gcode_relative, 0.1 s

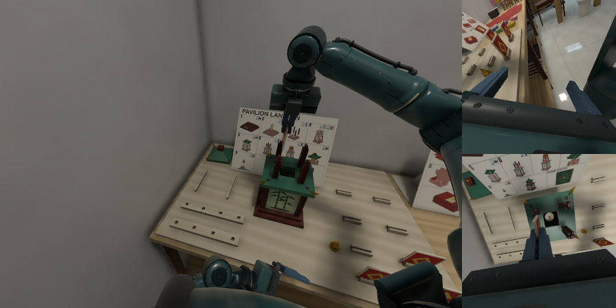R 489 -290 347, 18 -11 -98, -50 -87 1, 3. L 163 -194 58, -44 -81 -39, -60 58 -55, 110. Base. Camera 113 -22 590, 76 -20 -62, -26 -97 0

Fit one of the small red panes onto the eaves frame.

T1 G91 G1 X0.5 Y0.2 Z-0.8 A-0.4 B0.1 C-0.3 S0.1
